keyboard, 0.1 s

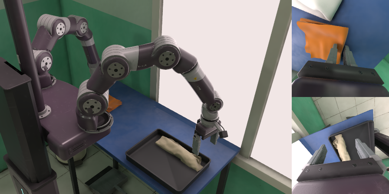R 251 871 897, 0 100 -1, -80 -1 -60, 93. L -244 1025 1438, 11 99 -10, -77 14 62, 23. Base. Camera 1041, 1 58 82, 100 -1 0

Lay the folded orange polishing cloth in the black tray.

L> d1 s1 x6
